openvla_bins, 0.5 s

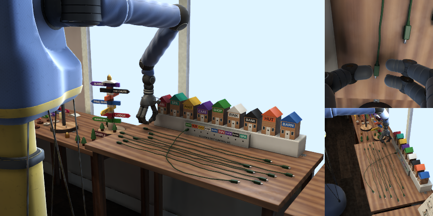R -85 89 2098, -3 97 26, -62 19 -76, 20, tips 0 -22 159, 15 20 160, -15 21 160. Base. Camera 649, 0 -97 -25

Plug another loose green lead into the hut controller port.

123 142 139 127 123 128 34 128 128 128 128 128 128 128 128 128 128 128 128
